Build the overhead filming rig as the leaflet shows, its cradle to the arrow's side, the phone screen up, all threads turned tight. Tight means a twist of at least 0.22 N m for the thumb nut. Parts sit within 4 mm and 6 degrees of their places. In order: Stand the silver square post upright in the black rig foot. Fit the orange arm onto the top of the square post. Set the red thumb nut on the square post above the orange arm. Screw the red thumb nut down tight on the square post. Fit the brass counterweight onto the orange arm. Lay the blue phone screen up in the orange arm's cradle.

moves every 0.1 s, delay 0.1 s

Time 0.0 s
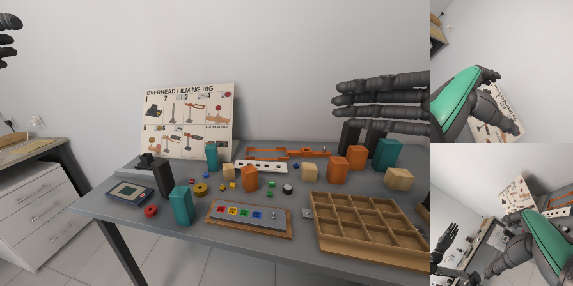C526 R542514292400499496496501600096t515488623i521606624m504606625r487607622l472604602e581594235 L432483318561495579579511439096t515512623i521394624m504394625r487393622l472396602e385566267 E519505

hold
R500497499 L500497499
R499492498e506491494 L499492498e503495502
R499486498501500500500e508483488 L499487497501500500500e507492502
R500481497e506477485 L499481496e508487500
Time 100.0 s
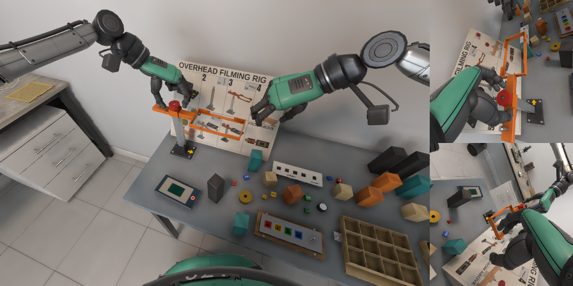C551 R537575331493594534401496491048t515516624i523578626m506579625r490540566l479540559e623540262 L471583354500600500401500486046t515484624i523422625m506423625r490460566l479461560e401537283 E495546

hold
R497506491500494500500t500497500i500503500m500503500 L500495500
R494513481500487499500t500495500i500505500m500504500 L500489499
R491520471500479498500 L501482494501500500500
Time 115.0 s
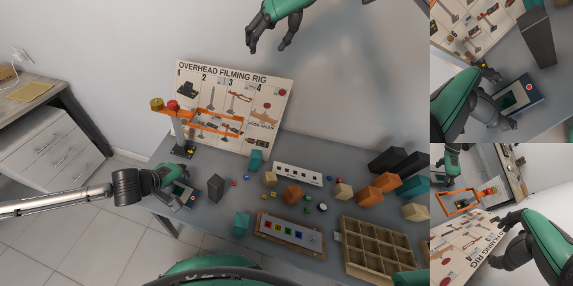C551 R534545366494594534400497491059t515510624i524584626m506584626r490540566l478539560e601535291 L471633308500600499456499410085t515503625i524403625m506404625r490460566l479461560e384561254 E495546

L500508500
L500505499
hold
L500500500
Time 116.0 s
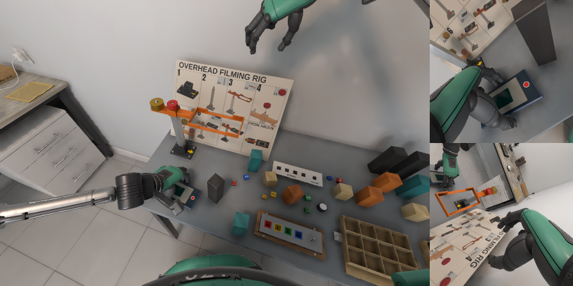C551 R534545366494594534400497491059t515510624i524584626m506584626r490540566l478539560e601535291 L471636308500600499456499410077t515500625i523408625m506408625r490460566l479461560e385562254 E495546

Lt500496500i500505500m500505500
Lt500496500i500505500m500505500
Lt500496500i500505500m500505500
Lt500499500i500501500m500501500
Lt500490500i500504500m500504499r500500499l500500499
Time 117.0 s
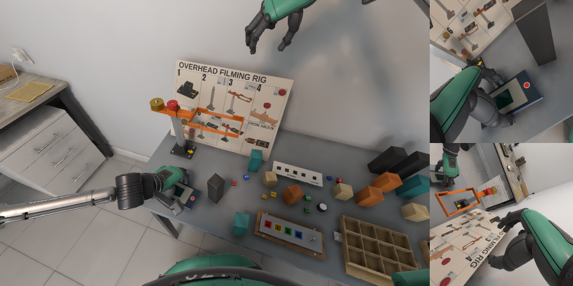C551 R534545366494594534400497491059t515510624i524584626m506584626r490540566l478539560e601535291 L471636308500600499456499410064t515494625i523414626m507414625r490460563l479461557e385562254 E495546

Lr500500497l500500498
Li499515499m500515497r500500497l500500498
hold
L500496500r500499498l500499498
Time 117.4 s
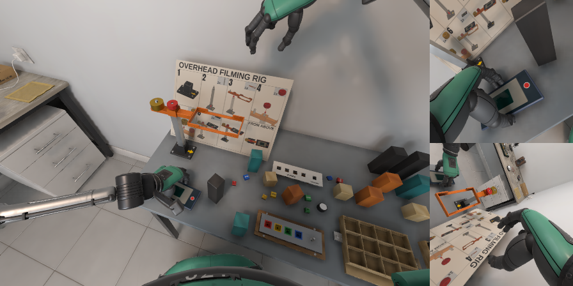C551 R534545366494594534400497491059t515510624i524584626m506584626r490540566l478539560e601535291 L471636308500600499456499410064t515494625i523415625m506415625r491460559l479461554e385562254 E495546

L500491500
L500481500
L501469501r499499499l500499499e495486503
L502457502500499500500e496482506
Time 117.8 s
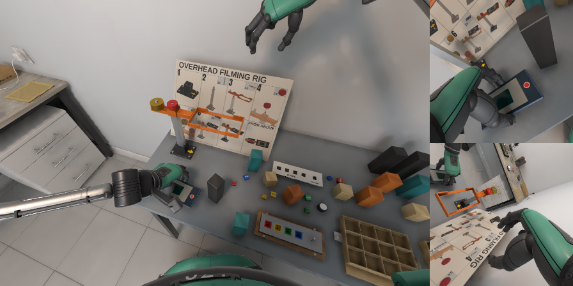C551 R534545366494594534400497491059t515510624i524584626m506584626r490540566l478539560e601535291 L471630308500600499456499410064t515494625i523415625m506414625r491459558l479460552e384561254 E495546

L504449503
L507444506500499500500r500499499l500499499
L509443509500498500500
L512444512499498500500
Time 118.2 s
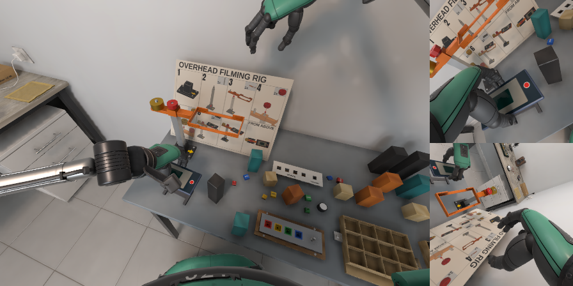C551 R534545366494594534400497491059t515510624i524584626m506584626r490540566l478539560e601535291 L473608310500600500458500409064t515494625i523415625m506414625r490458556l478459551e383553257 E495546

L515446515499498500500e512483527
L519448520500498500500e518483532
L523452524500497500500e524485535
L527458527500497500500e529487536
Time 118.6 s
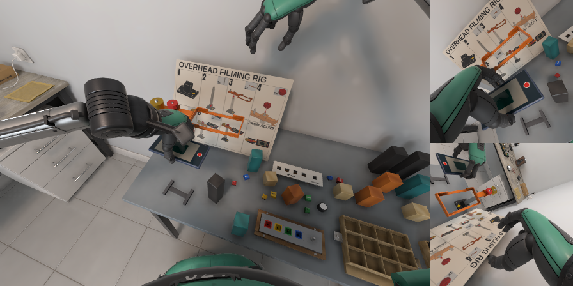C551 R534545366495594534400497491059t515510624i524584626m506584626r490540566l478539560e601535291 L480586318500600499461499408064t515494625i523415625m506414625r490458556l478458551e388546268 E495546

L531465532500497500500e534487536
L533476534500497500500e537490533
L534487535500497500500e539494529
L530500532500497499500e535499522
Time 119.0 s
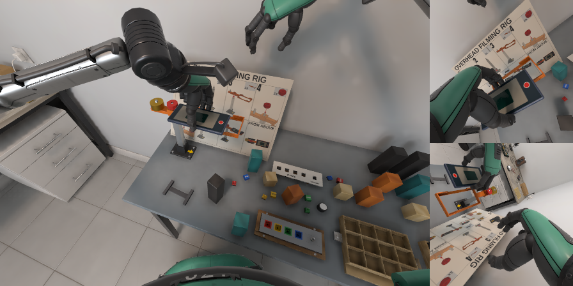C551 R534545366495594534400497491059t515510624i524584626m506584626r490540566l478539560e601535291 L494573332500600498465498406064t515494625i523415625m506414625r490458556l478458551e402541283 E495546

L524512526
L516518517
L509519510
L503514505
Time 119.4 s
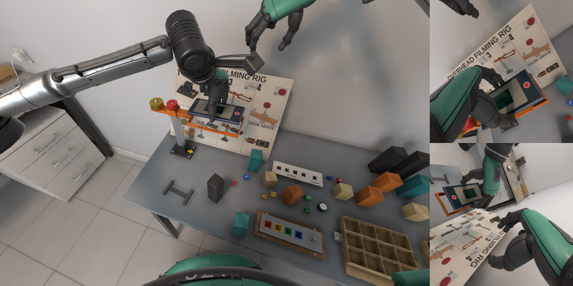C551 R534545366495594534400497491059t515510624i524584626m506584626r490540566l478539560e601535291 L503578342500600498467498406064t515494625i523415625m506414625r490458556l478458551e414542290 E495546

L500507501501500500500
hold
hold
hold
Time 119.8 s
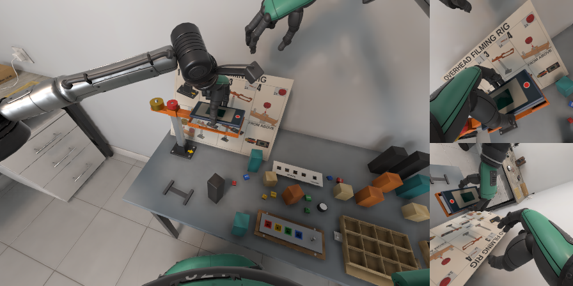C551 R534545366494594534400497491059t515510624i524584626m506584626r490540566l478539560e601535291 L504581342500600498467499406064t515494625i523415625m506414625r490458556l478458551e415544290 E495546

L500502499495500500500
L499504498491501499500
L499505499491501498500
L499505500493500498500
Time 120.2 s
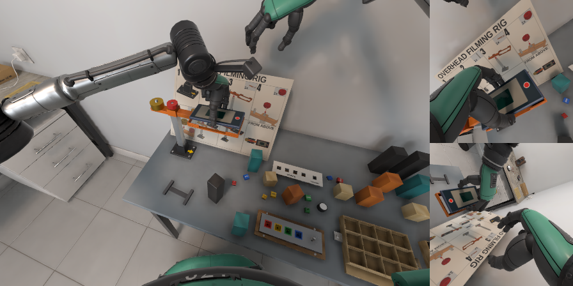C551 R534545366494594534400497491059t515510624i524584626m506584626r490540566l478539560e601535291 L504582342501599490466491406064t515494625i523415625m506414625r490458556l478458551e416544291 E495546

L499504500496500499500
L499504500
L497502501
L495501502500500501500
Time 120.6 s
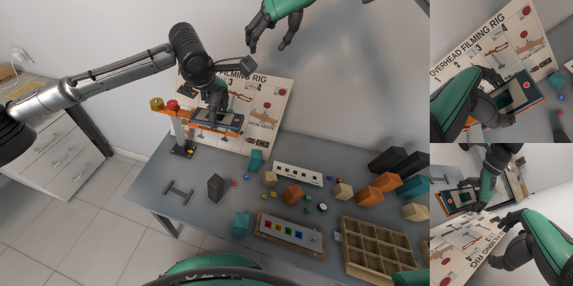C551 R534545366494594534400497491059t515510624i524584626m506584626r490540566l478539560e601535291 L503584342502599485466487407064t515494625i523415625m506414625r490458556l478458551e416546291 E495546

L496500501501500502500
L499501500501500503500
L501502499501500504500
L501502500502500505500t500470496r500499500
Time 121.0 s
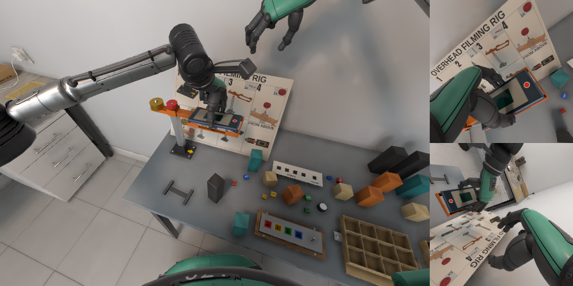C551 R534545366494594534400497491059t515510624i524584626m506584626r490540566l478539560e601535291 L502585342499599486466486407064t516494625i524415625m507414625r490458556l478458551e416545291 E495546

L502501503
L502500505
L501500503503500499500
L500501500506500498500
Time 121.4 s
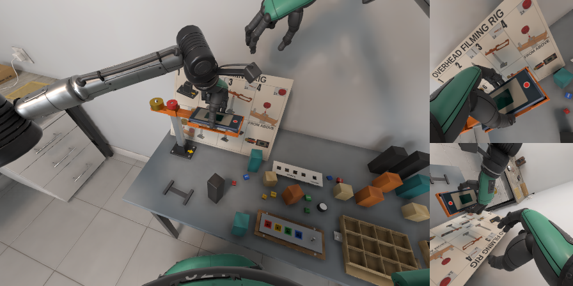C551 R534545366494594534400497491059t515510624i524584626m506584626r490540566l478539560e601535291 L503586344496599488467487407064t515494625i524415625m506415625r490457556l478458551e419545292 E495546

L499502498508499497500e489501495
L499502497507500497500
L499501497504500499500
L499501499
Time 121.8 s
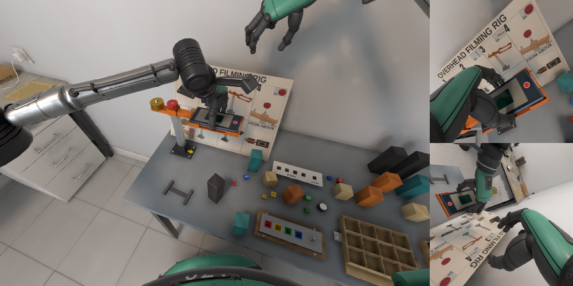C551 R534545366494594534400497491059t515510624i524584626m506584626r490540566l478539560e601535291 L503587343499600498467498406064t515494625i524415625m506414625r490457556l478458551e415546290 E495546

hold
hold
hold
L500501499501500500500
L501503499501500501500
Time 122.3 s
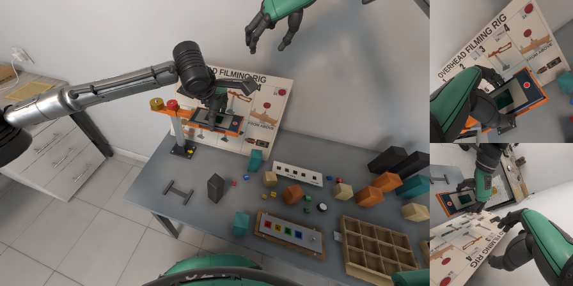C551 R534545366494594534400497491059t515510624i524584626m506584626r490540566l478539560e601535291 L503587343499600498467498406064t515494625i524415625m506414625r490457556l478458551e415546290 E495546

L502503499
L502502500500500502500
L501502500
L500502500t500477498i499512500m500511499
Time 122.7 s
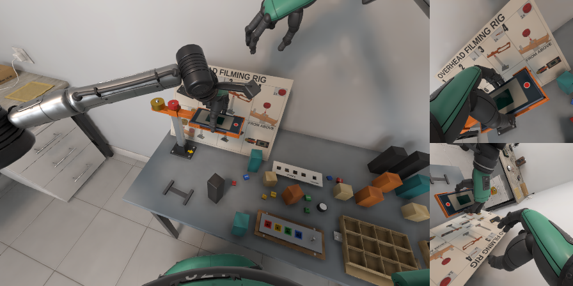C551 R534545366494594534400497491059t515510624i524584626m506584626r490540566l478539560e601535291 L504588343498600499467499406064t515494625i524415625m507415625r490457556l478458551e416546290 E495546

Lt500492500i500504500m500504500
Lt500501500i500499500m500499500
Lt500501500i500499500
Lt500501500i500498500m500498500
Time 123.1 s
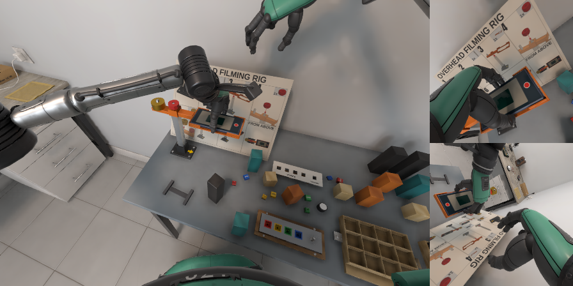C551 R534545366494594534400497491059t515510624i524584626m506584626r490540566l478539560e601535291 L504589343497600499467498406066t515495625i524414625m507414625r490457556l478458551e416546290 E495546

Lt500502500i500498500m500498500
Lt500503500i500496500m500496500
hold
Li500497500m500497500r500501502l500501501
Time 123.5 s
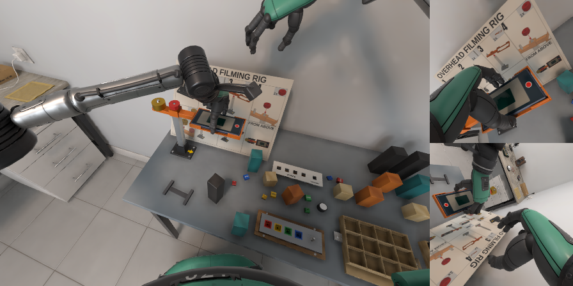C551 R534545366494594534400497491059t515510624i524584626m506584626r490540566l478539560e601535291 L504589343497600499467498406072t516498625i524411625m507411625r490457556l478458551e416546290 E495546

Lt499500500l500502504
Lr500502506l500501503
Lr500501504l501501505
Lt500499500
